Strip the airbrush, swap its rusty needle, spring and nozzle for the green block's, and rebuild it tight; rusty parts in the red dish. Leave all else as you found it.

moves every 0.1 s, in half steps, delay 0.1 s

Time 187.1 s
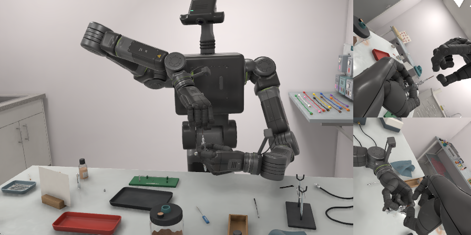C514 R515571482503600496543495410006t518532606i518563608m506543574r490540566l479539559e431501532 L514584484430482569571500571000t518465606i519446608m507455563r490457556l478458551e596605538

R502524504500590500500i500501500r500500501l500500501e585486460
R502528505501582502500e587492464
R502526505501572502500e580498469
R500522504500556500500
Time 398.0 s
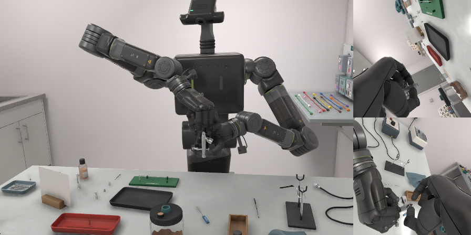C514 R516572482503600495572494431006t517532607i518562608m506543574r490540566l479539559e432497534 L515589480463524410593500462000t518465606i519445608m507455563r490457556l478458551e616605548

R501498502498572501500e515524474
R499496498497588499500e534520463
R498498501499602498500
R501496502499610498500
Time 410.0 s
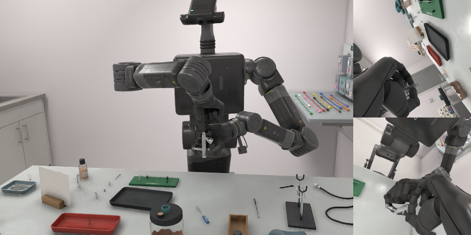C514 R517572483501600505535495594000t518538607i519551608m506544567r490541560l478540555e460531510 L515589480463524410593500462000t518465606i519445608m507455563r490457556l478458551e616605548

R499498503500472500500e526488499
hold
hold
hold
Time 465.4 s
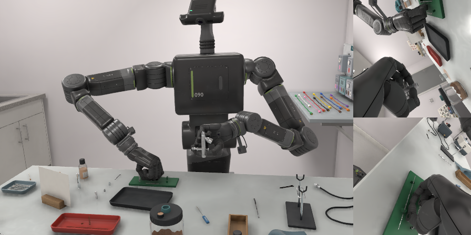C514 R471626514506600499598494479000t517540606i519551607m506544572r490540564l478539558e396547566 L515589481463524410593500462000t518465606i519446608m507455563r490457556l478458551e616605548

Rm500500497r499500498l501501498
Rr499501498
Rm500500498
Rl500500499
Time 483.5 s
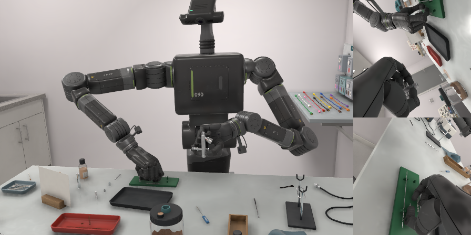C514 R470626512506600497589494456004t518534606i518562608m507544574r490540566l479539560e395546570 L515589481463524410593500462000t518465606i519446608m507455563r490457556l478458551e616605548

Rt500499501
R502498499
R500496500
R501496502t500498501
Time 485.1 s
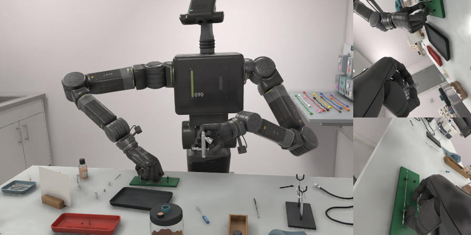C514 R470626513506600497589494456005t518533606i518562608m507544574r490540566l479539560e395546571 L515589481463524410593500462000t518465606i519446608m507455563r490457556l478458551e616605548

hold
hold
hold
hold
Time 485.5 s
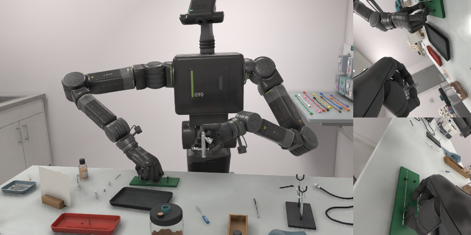C514 R470626513506600497589494456005t518533606i518562608m507544574r490540566l479539560e395546571 L515589481463524410593500462000t518465606i519446608m507455563r490457556l478458551e616605548

Rt499499501
hold
hold
hold
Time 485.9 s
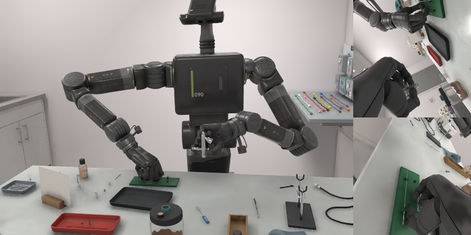C514 R470626513506600497589494456005t517533606i518562608m507544574r490540566l479539560e395546571 L515589481463524410593500462000t518465606i519446608m507455563r490457556l478458551e616605548

R502500499
Rt500499501
hold
hold
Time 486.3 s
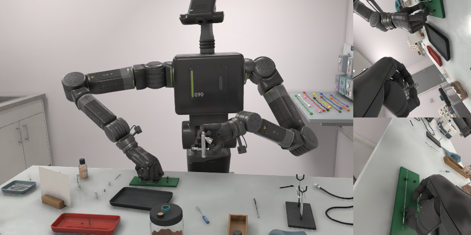C514 R470626513506600497589494456004t517533606i518562608m507544574r490540566l479539560e395546571 L515589481463524410593500462000t518465606i519446608m507455563r490457556l478458551e616605548

hold
hold
Rt501499501
hold
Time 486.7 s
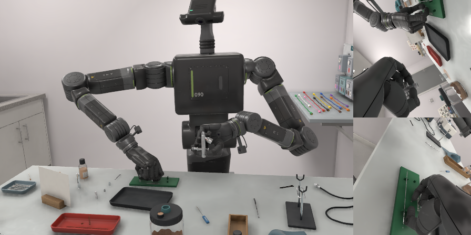C514 R470626513505600497589494456004t517533606i518562608m507544574r490540566l479539560e395546571 L515589481463524410593500462000t518465606i519446608m507455563r490457556l478458551e616605548

hold
hold
Rt500498501
hold
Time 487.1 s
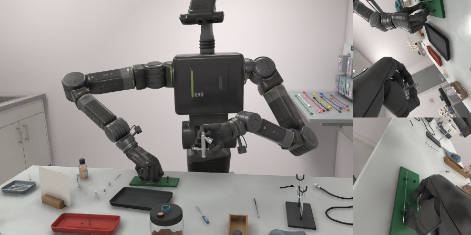C514 R470626513505600497589494456005t518533606i518562608m507544574r490540566l479539560e395546571 L515589481463524410593500462000t518465606i519446608m507455563r490457556l478458551e616605548

hold
hold
hold
hold
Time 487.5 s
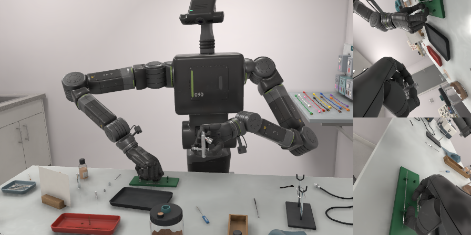C514 R470626513505600497589494456005t518533606i518562608m507544574r490540566l479539560e395546571 L515589481463524410593500462000t518465606i519446608m507455563r490457556l478458551e616605548

hold
hold
Rt500499500
hold
hold
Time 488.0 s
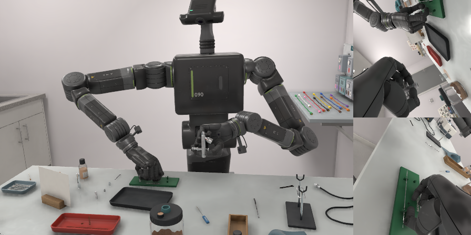C514 R470626513505600497589494456005t518532606i518562608m507544574r490540566l479539560e395546571 L515589481463524410593500462000t518465606i519446608m507455563r490457556l478458551e616605548

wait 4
Rt499500500
hold
hold
hold
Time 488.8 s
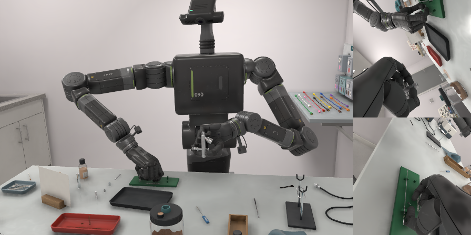C514 R470626513505600497589494456005t517533606i518562608m507544574r490540566l479539560e395546571 L515589481463524410593500462000t518465606i519446608m507455563r490457556l478458551e616605548

Rt501500500
hold
hold
hold
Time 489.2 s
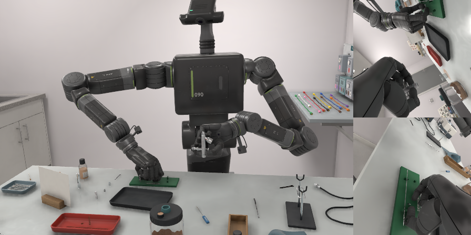C514 R470626513505600497589494456005t517533605i518562608m507544574r490540566l479539560e395546571 L515589481463524410593500462000t518465606i519446608m507455563r490457556l478458551e616605548

hold
hold
hold
hold
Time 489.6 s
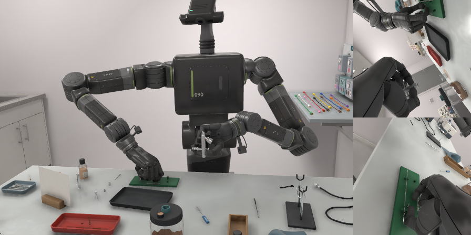C514 R470626513506600497589494456005t518533605i518562608m507544574r490540566l479539560e395546571 L515589481463524410593500462000t518465606i519446608m507455563r490457556l478458551e616605548

hold
hold
hold
Rt500500499
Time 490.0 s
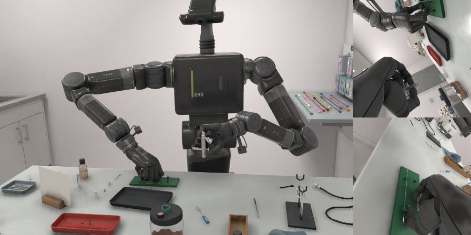C514 R470626513506600497589494456005t518533605i518562608m507544574r490540566l479539560e395546571 L515589481463524410593500462000t518465606i519446608m507455563r490457556l478458551e616605548

Rt499500499
Rt499500500
Rt500500501
Rt500500502
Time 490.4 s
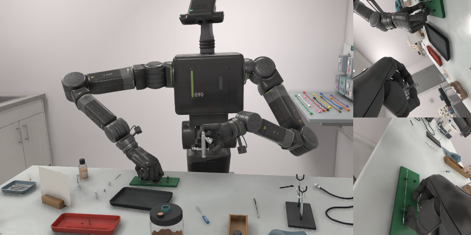C514 R470626513506600497589494456005t517533605i518562608m507544574r490540566l479539560e395546571 L515589481463524410593500462000t518465606i519446608m507455563r490457556l478458551e616605548

hold
hold
Rt500499501
hold
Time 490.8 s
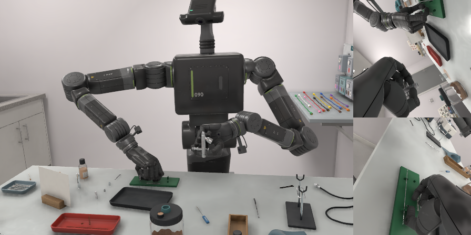C514 R470626513506600497589494456004t517533606i518562608m507544574r490540566l479539560e395546571 L515589481463524410593500462000t518465606i519446608m507455563r490457556l478458551e616605548

hold
hold
hold
hold
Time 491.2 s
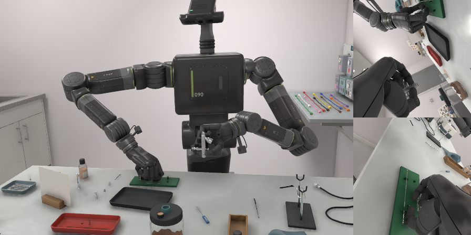C514 R470626513506600497589494456004t517533606i518562608m507544574r490540566l479539560e395546571 L515589481463524410593500462000t518465606i519446608m507455563r490457556l478458551e616605548

hold
hold
Rt501498501
hold
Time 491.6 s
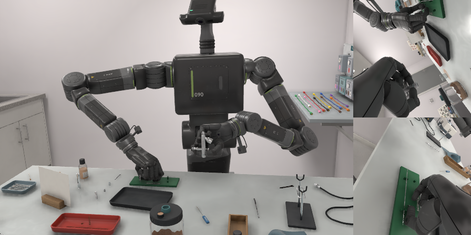C514 R470626513505600497589494456004t517533606i518562608m507544574r490540566l479539560e395546571 L515589481463524410593500462000t518465606i519446608m507455563r490457556l478458551e616605548

hold
hold
Rt500498501
hold
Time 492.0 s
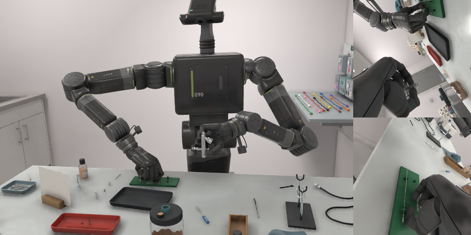C514 R470626513505600497589494456005t518533606i518562608m507544574r490540566l479539560e395546571 L515589481463524410593500462000t518465606i519446608m507455563r490457556l478458551e616605548

hold
R503496501
R500492500
R500486500
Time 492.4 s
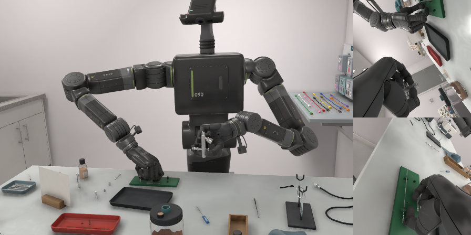C514 R470626513505600497589494456005t518532606i518562608m507544574r490540566l479539560e395546571 L515589481463524410593500462000t518465606i519446608m507455563r490457556l478458551e616605548

R502482499t500501500
R504484498
R502488499
hold
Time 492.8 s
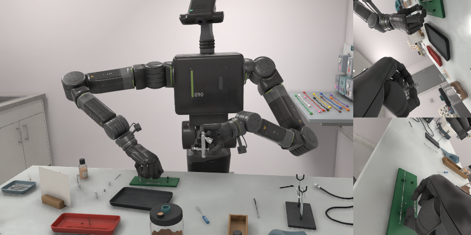C514 R470623513505600497589494456006t518532607i518562608m507544574r490540566l479539560e394545572 L515589481463524410593500462000t518465606i519446608m507455563r490457556l478458551e616605548

hold
hold
R504500498500498500500t500500499
R504502500t500502498i500498499m500500499r500501498l500500499
R504506500500496500500t500502500i500499501m500500501r499500500l500501500
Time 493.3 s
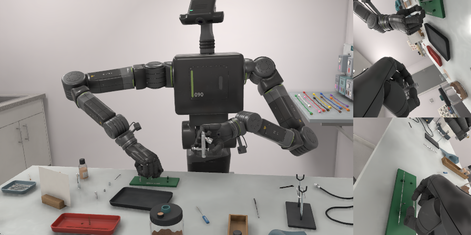C514 R470623512506600497590494456005t518532607i518562608m507544574r490540566l479539560e394545572 L515589481463524410593500462000t518465606i519446608m507455563r490457556l478458551e616605548

R505508502500496500500t500501500i500499500m499500500
R505510502500494500500t500502500i500499500m500500498r500500498l500500498
R503508503500492500500t500499500i500500499m500500501r500500501l500499500
R503506503498488501500t500501499i500498499m500500499r500500499l500500499
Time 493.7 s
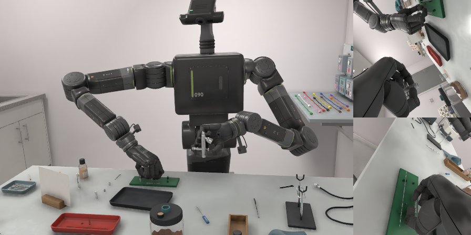C514 R471625513506600497591494459003t518534606i518561608m506544573r490540565l479540559e395545570 L515589481463524410593500462000t518465606i519446608m507455563r490457556l478458551e616605548

R503502503498486501500t500500501i500499501m500500502r500500502l500500501
R505500502500486500500t500501500i500499500m500500501r500501500
R505498502501486502500t500502499i500499499m500500498r500501498l501500499
R503498503501490502500t499500500i500500499m500501500r500500501l501500501
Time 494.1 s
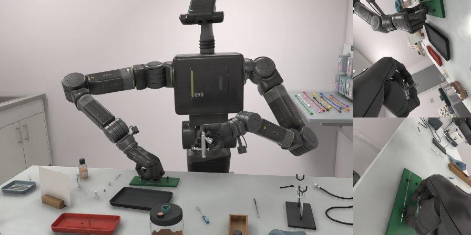C514 R471626513506600497594493467002t518535606i518560608m506543574r490540566l478539559e395546569 L515589481463524410593500462000t518465606i519446608m507455563r490457556l478458551e616605548

R501498502500494500500t500501499i500498499m500500499r500500499l501500499
R501500502i500499500m500500498r500500498l500501498
Rm500500497l500500497
R503498501i500499500m500500497r500500497
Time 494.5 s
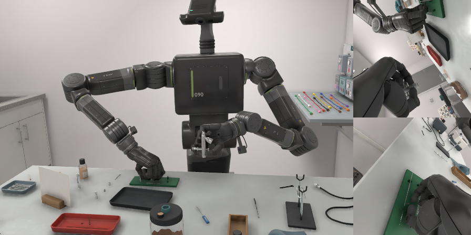C514 R471626513506600498596494472000t518536605i518558607m506544572r490541564l479539558e396546568 L515589481463524410593500462000t518465606i519446608m507455563r490457556l478458551e616605548

Rt500499501i500501501m500500503r500500503l500499503
Rm500499503r500500502l500499502
R503498501500498500500r500500502l500500502
R503498501500496500500m500500502r500500501l500500501
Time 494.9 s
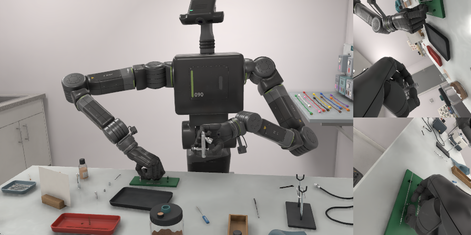C514 R471626513506600498596494472000t518536606i519559607m507543573r490540565l479539559e396546568 L515589481463524410593500462000t518465606i519446608m507455563r490457556l478458551e616605548

R503498503501492502500e502494490
R503498503500488500500r500500501
R503498503500486500500
R502500505500484500500
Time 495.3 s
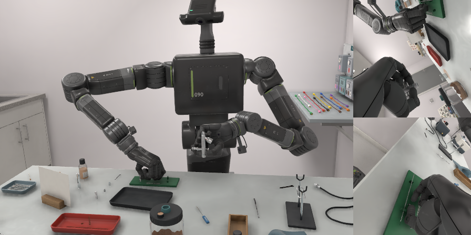C514 R471626514506600498597494478001t518535606i519559608m507543574r490540566l478539559e396546567 L515589481463524410593500462000t518465606i519446608m507455563r490457556l478458551e616605548

R502498505500486500500
R503498503501490502500
R503498503501494502500
hold
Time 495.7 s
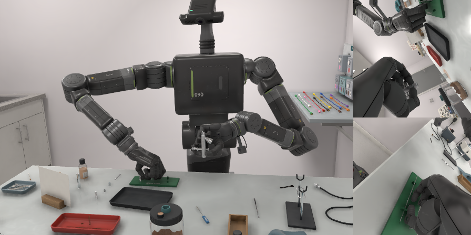C514 R472626514506600499599494487001t518535606i519559608m507543574r490540566l478539560e396546565 L514589481463524410593500462000t518465606i519446608m507455563r490457556l478458551e616605548

hold
hold
R502500499
hold
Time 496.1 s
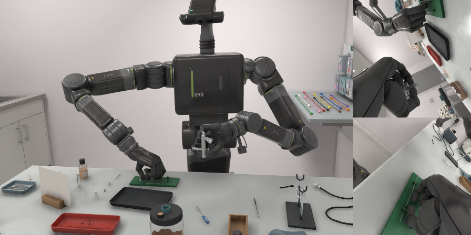C514 R472626515505600499599494488001t518535606i519559608m507543574r490540566l478539560e396546565 L515589481463524410593500462000t518465606i519446608m507455563r490457556l478458551e616605548

hold
hold
Rt500504500i500496500
hold
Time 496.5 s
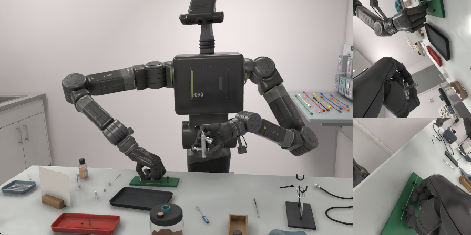C514 R472626514505600499599494488001t518535606i519559608m507543574r490540566l478539560e397546565 L515589480463524410593500462000t518465606i519446608m507455563r490457556l478458551e616605548

Ri500496500
Ri501496500
Rt500501500i501496500
Rt499503500i500497500
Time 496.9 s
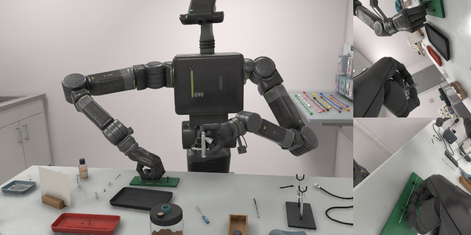C514 R472626514505600499599494488000t518539606i519555608m507543574r490540566l478539560e397546565 L515589481463524410593500462000t518465606i519446608m507455563r490457556l478458551e616605548

hold
Rt500499500
Rt501500499i501498499m500500498r500500499l501501499
Rm500500497r500500497l501501498
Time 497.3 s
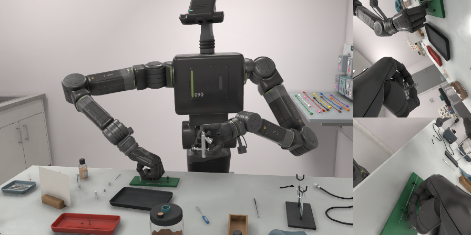C514 R472626514505600499599494488000t517540607i519553608m507543575r490540566l478539560e397546565 L515589481463524410593500462000t518465606i519446608m507455563r490457556l478458551e616605548

Rt500502499i500497499m500500497
Ri500498499m500500497r500500497l500500498
Rl500500498
Rr500501499
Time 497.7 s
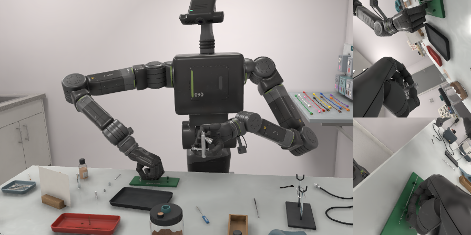C514 R472626514505600499599494488000t517539606i519551608m507543571r490540563l479540557e397546565 L515589481463524410593500462000t518465606i519446608m507455563r490457556l478458551e616605548

Rm500500499r500501499
hold
hold
R503496501
R503492501
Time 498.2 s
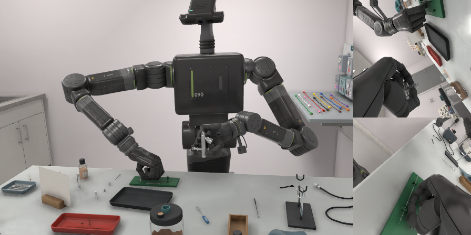C514 R472626514505600499599494488000t517539606i519551608m507543569r490541561l479540556e397546565 L515589481463524410593500462000t518465606i519446608m507455563r490457556l478458551e616605548

R502488499
R500486500
R501484502
R503486501
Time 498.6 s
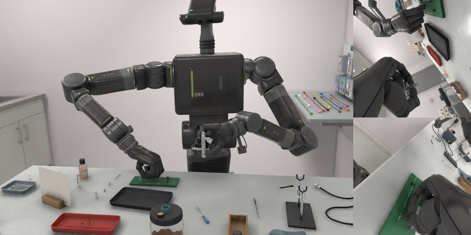C514 R472624514505600499599495488000t517539606i519551608m507543569r490541561l479540556e396546565 L515589480463524410593500462000t518465606i519446608m507455563r490457556l478458551e616605548

hold
R502494499
hold
hold
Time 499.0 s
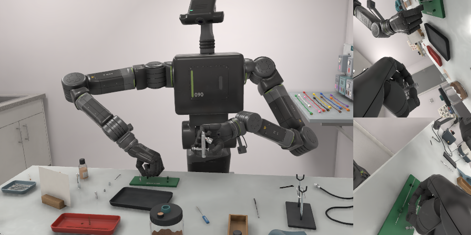C514 R472622514505600499599495488000t517539606i519551608m507543569r490541561l479540556e396545566 L515589481463524410593500462000t518465606i519446608m507455563r490457556l478458551e616605548

hold
R504500498
R505502498500498500500
R508504494500496500500
R511506491502494499500
R513508490
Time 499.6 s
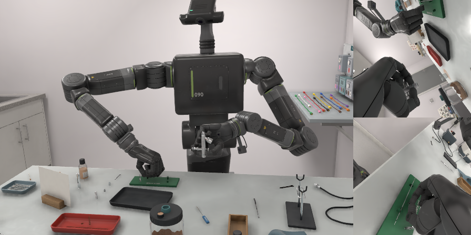C514 R472623514506600499599494489000t517539606i519551608m507543569r490541561l479540556e397546565 L515589481463524410593500462000t518465606i519446608m507455563r490457556l478458551e616605548

R511508491500496500500
R509508496
R505506498
R503504501
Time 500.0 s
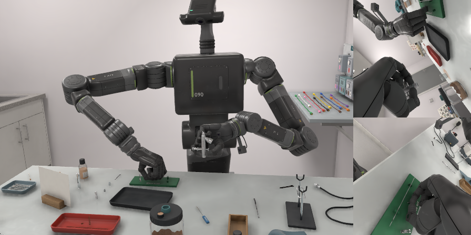C514 R474625512506600500600494492000t517539606i519551608m507543569r490541561l479540556e398547561 L515589480463524410593500462000t518465606i519446608m507455563r490457556l478458551e616605548

hold
R503500501
hold
R502498499500498500500
